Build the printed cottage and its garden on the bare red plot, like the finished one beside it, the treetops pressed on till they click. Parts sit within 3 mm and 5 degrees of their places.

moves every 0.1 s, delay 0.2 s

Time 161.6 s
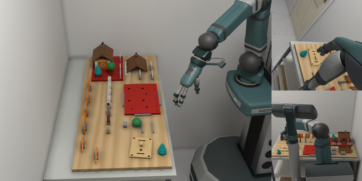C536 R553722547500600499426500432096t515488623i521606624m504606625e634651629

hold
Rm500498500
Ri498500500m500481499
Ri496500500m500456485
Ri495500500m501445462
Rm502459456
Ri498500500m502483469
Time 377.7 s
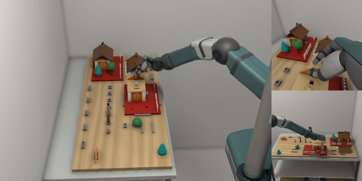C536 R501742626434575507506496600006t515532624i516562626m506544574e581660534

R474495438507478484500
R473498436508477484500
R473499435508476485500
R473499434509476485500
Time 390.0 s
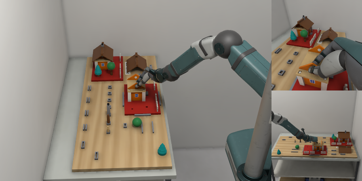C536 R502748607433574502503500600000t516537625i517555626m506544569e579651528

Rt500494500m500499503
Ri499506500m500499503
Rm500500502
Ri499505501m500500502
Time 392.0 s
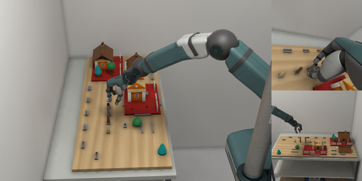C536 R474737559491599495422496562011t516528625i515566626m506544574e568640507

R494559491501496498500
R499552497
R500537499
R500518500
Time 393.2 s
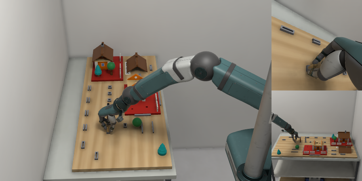C536 R469766550500600500412500547004t516532625i516560626m506544574e558659507

Rt500502499i501496498
R500498500t500503499i501495498m500500498
R500490500m500500497
R502479498t500504499m500500497
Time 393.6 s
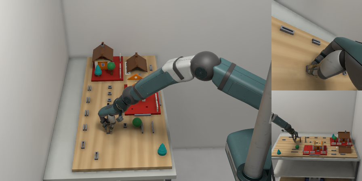C536 R469766550500600500412500547001t516534625i516556626m506544574e558659507

R508471487499500501500m500500497
R516469474498501501500
R525478462497501502500
R530491454496501502500
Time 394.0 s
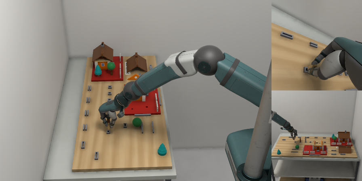C536 R471757546499600499412500547001t515534625i516556626m506544570e560653505

R532499449496500502500
R532500449496500501500
R532500448496499501500
R532501448496499501500
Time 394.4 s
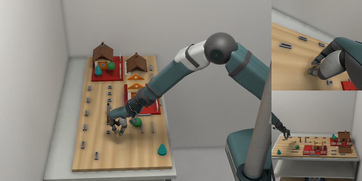C536 R483753528496600495412499548001t516534625i516556626m506544570e565637497

R532501448495499501500
R530500451495499501500
R519500468
R507500486
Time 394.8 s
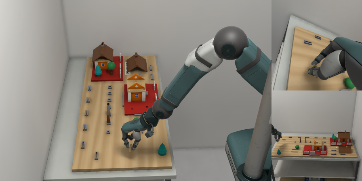C536 R496753507494599489411500547001t515534625i516556626m506544570e570628489

hold
hold
hold
hold
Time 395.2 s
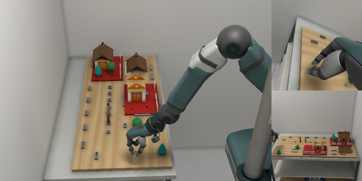C536 R499753501494599487411500546001t515534625i516556626m506544570e572625486

B502500500
B509500500
B520500500
B533500500
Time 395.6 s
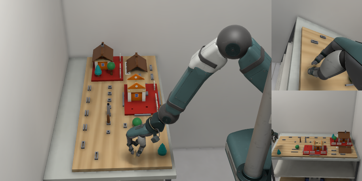C536 R499753501494599487411500546001t515534625i516556626m506544570e572625486

Rt501504499m500500499 B544500500
B552500501
B559500501
B565500501
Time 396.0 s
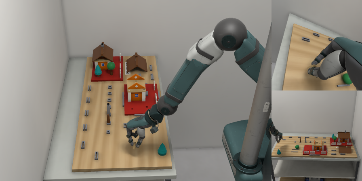C536 R498753513494599487411500546001t516534625i516556626m506544570e571625498

B570500500
B572500500
B572500500
B570500501
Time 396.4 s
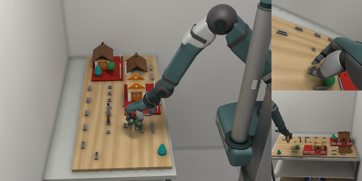C536 R497753542494599487411500546001t516534625i516556626m507544569e570625523

B566500501
B559500500
B552500500
B543500500
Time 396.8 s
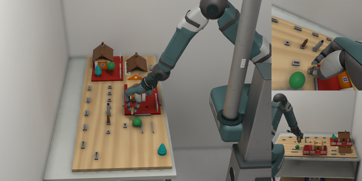C536 R495753570494599487411501546001t516534625i516556626m507544569e568625552

B534500500
B522500500
B511500500
hold
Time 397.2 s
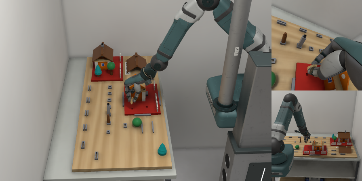C536 R495753587494599487411501546001t516534625i516556626m507544569e567625570

hold
hold
hold
hold
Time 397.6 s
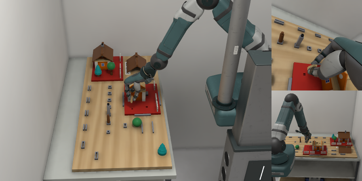C536 R494753588494599487411500546001t516534625i516556626m507544569e567625573

hold
R502513502499502498500
R503525505498503497500
R502526504498502497500
R500516502
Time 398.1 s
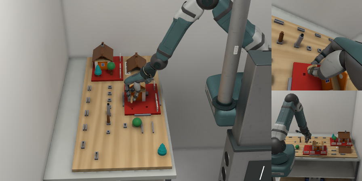C536 R495755588494599486411501546001t516534625i516556626m507544569e566626573

R501507500
hold
hold
hold
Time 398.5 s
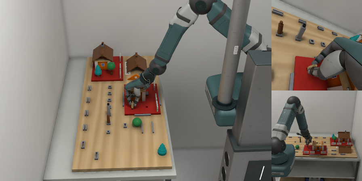C536 R495762589497599485412505548001t516534625i516556626m507544569e562631575

R500500500
hold
R500501500
R500501500
R500503500500501501500
R500504500
R500504499
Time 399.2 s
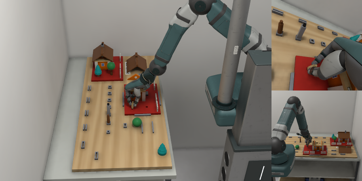C536 R495763589497599485412505548001t516534625i516556626m507544569e562632575

R499501498500500500500
R499500498
hold
hold
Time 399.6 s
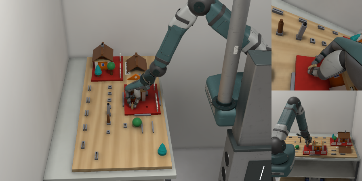C536 R495764589496599485413504548001t516534625i516556626m507544569e561633575

R500502499
R500505499
hold
R500502500
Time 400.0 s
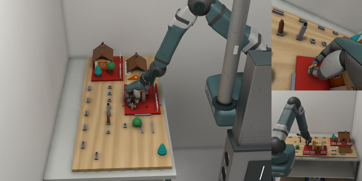C536 R495765589496599484413504548001t516534625i516556626m507544569e561633575

hold
hold
Rt500502499i500498499
R500499500t500499500i500499500
Rt500498500i500502500
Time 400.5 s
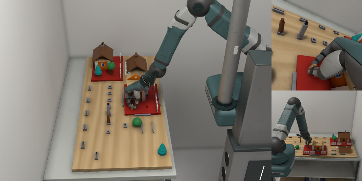C536 R495766589496599484413504548001t516534625i516556626m507544569e560634575

R500498500t500496500i500504500
Rt500492500i499511499m500500501
R500495500t500495500i499509500m500500502
R500482500t499498500i499505500m500499503
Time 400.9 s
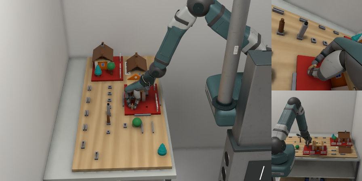C536 R495765589496599484413504548004t516531625i516558626m507544569e560634575

R498467497500499500500m500499503
R485464485504491499500t500501500m500500502
R469471471508481499500m500500502
R456484458511474499500
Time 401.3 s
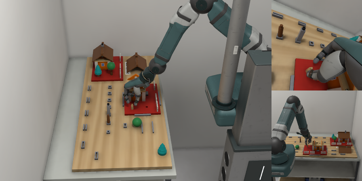C536 R494759588496599484412504548013t515527625i515566626m507543572e564629574

R451495452513471499500
R453507453512472499500
R460516460510477500500
R476526475506486501500
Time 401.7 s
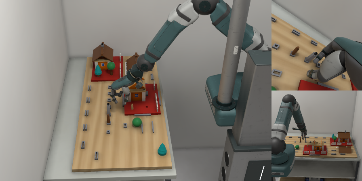C536 R479751575501600498402501518012t515527625i515566626m507543574e562629566

R491530489
R499522497
hold
hold
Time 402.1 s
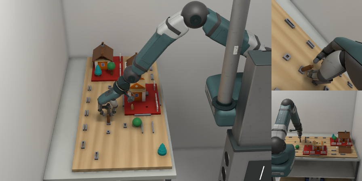C536 R468760565500600508400501496012t515527625i515566626m507543574e554640561

hold
hold
hold
R500500501
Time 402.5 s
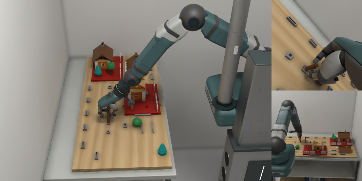C536 R468762564500600508400500496012t515527625i515566626m507543574e553641561

R501500501500500500500
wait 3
Rt500506500i501494500
hold
Rt500506500i501493500
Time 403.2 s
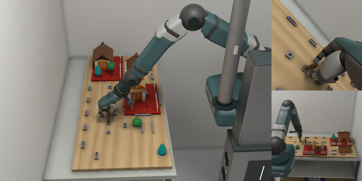C536 R468762564500600508400500496012t515527625i515566626m507543574e553641561

Rt500506500i500493500
Rt500505500i500494500
Rt500503499i500496499
R500500500t500504498i501496498m500500498
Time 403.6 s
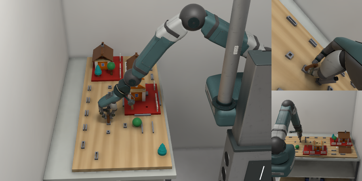C536 R468762564500600508400500496002t515534625i516559626m507543574e553641561

hold
R500494500m500500497
R500484500
R509478506501500500500
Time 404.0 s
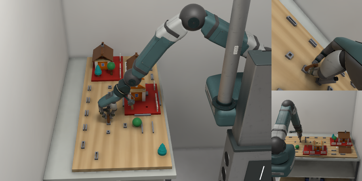C536 R468762564500600508400500496002t515534625i516558626m507543572e553641561

R526480515503499500500
R541486523504499500500m500501499
R549493527505499500500
R552499530506500500500
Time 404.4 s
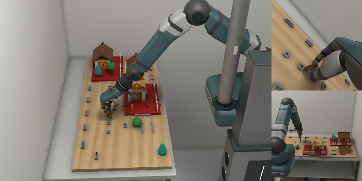C536 R472755567500600510400500496002t515534624i516558626m507543571e557634562

R552501531506500500500
R552501531506501500500
R553500531506501500500
R545505527505502499500
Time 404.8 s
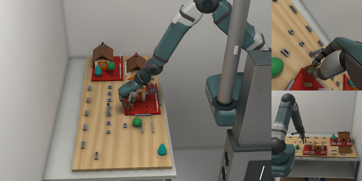C536 R493753578499599517400499495002t515534624i516558626m507544570e566625567

R532514520504501499500
R518517512502501499500
R507511506
hold
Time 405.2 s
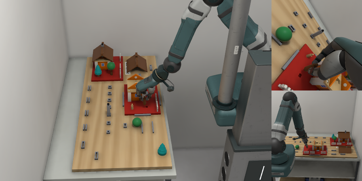C536 R509755588499597523400499497002t515534624i516558626m507544570e571622572

hold
hold
R500502501500501501500
R500504502499502502500
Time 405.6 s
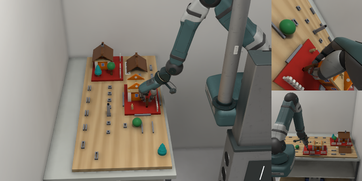C536 R512758590499597525400500498002t515534624i516558626m507544570e569623573

R501505501499502502500
R500505501
R500503503
R500501505501500500500
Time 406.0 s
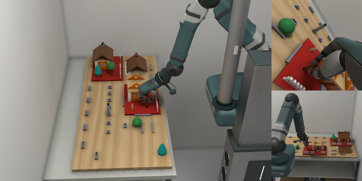C536 R512760591498597524400498500002t515534624i516558626m507544570e568625574

R500500504
hold
hold
R500503500
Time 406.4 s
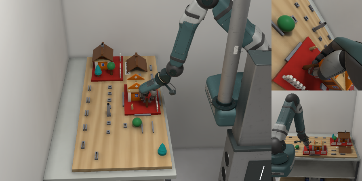C536 R512761592498597525400498500002t515534624i516558626m507544570e568625574

R500505500
R500504500
hold
hold
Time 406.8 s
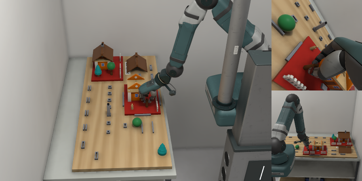C536 R512762592498597525400498500002t515534624i516558626m507544570e567626575

Rt500502499i500497499
R500499501t500501500i500499500
Rt500499500i500501500
R500498500t500497500i500503500
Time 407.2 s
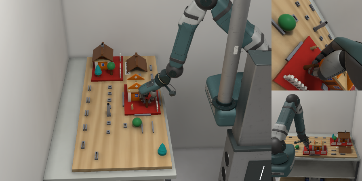C536 R512762592498597525400498500002t515534624i516558626m507544570e567626575

Rt500495500i500505500
R500496500t500493500i499508500m500500502
R501482500t500496500i499506500m500499503
R498467499m500499503
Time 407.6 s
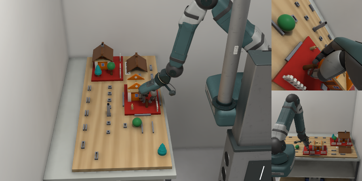C536 R512761592498597525400498500008t515530624i516562626m507544570e567626575

R483463495499499500500m500500502
R464470490497498499500
R447483486496498499500m499500501
R439493483496498499500i500499500
